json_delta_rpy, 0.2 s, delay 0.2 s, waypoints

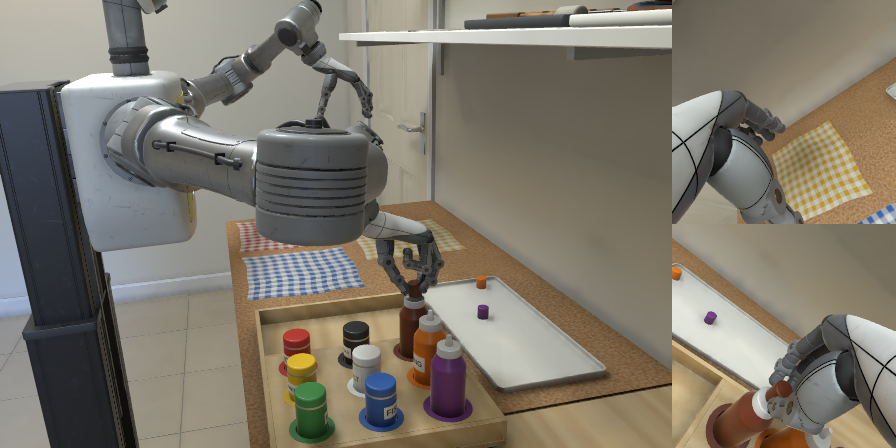R 463 -281 167, 15 -5 -99, 99 -7 15, 11, tips 17 38 134, 27 65 135, 7 66 135, -12 47 60. L 514 291 373, 0 0 -100, -100 0 0, 104, tips 9 10 133, 25 -112 135, 7 -113 135, -11 -113 131. Base. Camera 135 -1095 568, 23 92 -32, 97 -26 -4

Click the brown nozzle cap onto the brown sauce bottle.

{"right": {"position": {"x": -0.1, "y": 0.5, "z": -4.1}, "rotation": {"roll": 0.2, "pitch": 0.3, "yaw": 0.0}, "grip": 0.00, "thumb": {"thumb_x": -1.0, "thumb_y": 24.0, "thumb_z": -10.0}, "index": {"index_x": -3.2, "index_y": -13.8, "index_z": -5.0}, "middle": {"middle_x": -0.4, "middle_y": -12.9, "middle_z": -5.8}, "ring": {"ring_x": 0.5, "ring_y": -0.6, "ring_z": 0.1}}, "left": {"position": {"x": 0.3, "y": 0.7, "z": -0.3}}, "base": {"forward": 0.7, "left": -0.1, "turn_left": 0.0}}
